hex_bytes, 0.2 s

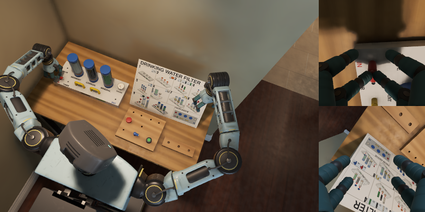R 290 1013 480, 0 100 0, -95 0 -32, 60, tips 19 -38 131, 19 38 131, -19 38 131, -19 -38 131. L -510 1249 753, 1 100 0, 40 0 91, 37, tips 18 26 131, 19 -26 132, -19 -7 130, -19 9 131. Base. Camera 1322, 7 91 42, 100 -8 0

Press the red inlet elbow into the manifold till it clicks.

7EC7FE80580080080077280080080080080080080080080080080080080880E77D800800800ABC8008008008008008008008228008007E980E800800800
